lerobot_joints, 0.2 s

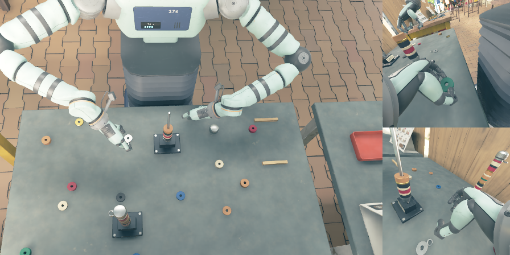R joints 68 76 -74 122 73 -35 70, 459 -133 126, -17 44 -88, 93 36 0, 29, tips 12 11 91, 13 68 91, 5 36 61. L joints 49 64 -66 119 110 -50 2, 323 105 37, -43 -17 -88, -36 93 0, 15, tips 15 -19 91, 15 -57 91, 5 -37 54. Torso joints 214. Base. Camera 899 -54 1142, -42 13 -90, 9 99 10
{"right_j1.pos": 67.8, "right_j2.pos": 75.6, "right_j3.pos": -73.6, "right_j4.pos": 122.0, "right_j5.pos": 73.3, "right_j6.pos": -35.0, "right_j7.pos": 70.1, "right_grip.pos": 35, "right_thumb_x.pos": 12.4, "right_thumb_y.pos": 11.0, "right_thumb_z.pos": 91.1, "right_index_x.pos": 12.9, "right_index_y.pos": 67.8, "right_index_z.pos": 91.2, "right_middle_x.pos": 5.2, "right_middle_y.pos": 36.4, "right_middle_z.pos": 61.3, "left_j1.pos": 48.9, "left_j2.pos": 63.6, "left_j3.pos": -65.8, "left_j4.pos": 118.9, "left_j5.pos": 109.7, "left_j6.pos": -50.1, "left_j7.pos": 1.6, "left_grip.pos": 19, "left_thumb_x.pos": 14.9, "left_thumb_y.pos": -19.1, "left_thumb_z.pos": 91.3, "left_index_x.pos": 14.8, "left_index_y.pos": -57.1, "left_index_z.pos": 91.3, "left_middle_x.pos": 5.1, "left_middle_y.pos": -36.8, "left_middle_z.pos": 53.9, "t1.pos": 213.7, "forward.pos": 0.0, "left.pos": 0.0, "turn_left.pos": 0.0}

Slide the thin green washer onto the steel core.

{"right_j1.pos": 62.5, "right_j2.pos": 83.0, "right_j3.pos": -73.4, "right_j4.pos": 122.1, "right_j5.pos": 72.1, "right_j6.pos": -28.6, "right_j7.pos": 66.7, "right_grip.pos": 35, "right_thumb_x.pos": 12.2, "right_thumb_y.pos": 10.4, "right_thumb_z.pos": 91.0, "right_index_x.pos": 12.8, "right_index_y.pos": 67.6, "right_index_z.pos": 91.7, "right_middle_x.pos": 5.2, "right_middle_y.pos": 36.4, "right_middle_z.pos": 61.8, "left_j1.pos": 53.5, "left_j2.pos": 66.4, "left_j3.pos": -64.0, "left_j4.pos": 122.5, "left_j5.pos": 109.7, "left_j6.pos": -49.4, "left_j7.pos": 11.1, "left_grip.pos": 17, "left_thumb_x.pos": 14.8, "left_thumb_y.pos": -20.6, "left_thumb_z.pos": 89.8, "left_index_x.pos": 15.0, "left_index_y.pos": -54.4, "left_index_z.pos": 90.7, "left_middle_x.pos": 5.1, "left_middle_y.pos": -37.3, "left_middle_z.pos": 54.8, "t1.pos": 213.7, "forward.pos": 0.0, "left.pos": -0.1, "turn_left.pos": 0.0}
